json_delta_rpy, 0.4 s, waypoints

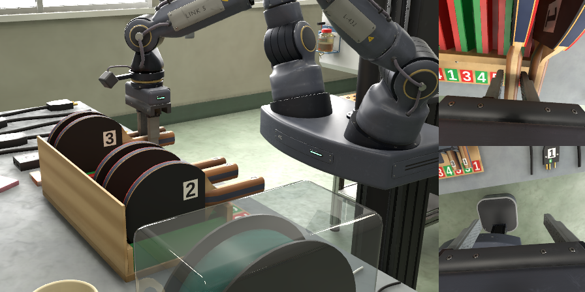R 395 -205 290, 0 0 -100, 0 -100 0, 110. L 550 -37 89, 0 0 -100, 6 -100 0, 28. Camera 994 971 460, -49 -81 -33, -86 52 1

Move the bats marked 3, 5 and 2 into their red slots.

{"right": {"position": {"x": -0.1, "y": 0.0, "z": 0.0}, "rotation": {"roll": -0.1, "pitch": 0.0, "yaw": 0.0}}, "left": {"position": {"x": 0.0, "y": -0.1, "z": 0.5}, "grip": 0.00}}
